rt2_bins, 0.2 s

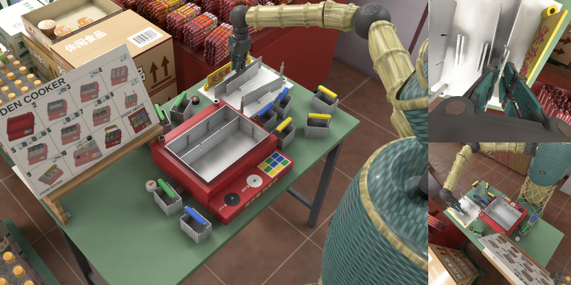R 883 -533 96, 0 0 -100, 99 -12 1, 10. Base. Camera 79 664 1233, 41 -52 -75, -79 -61 0

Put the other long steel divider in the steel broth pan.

0 129 128 117 128 128 128 232 128 128 128
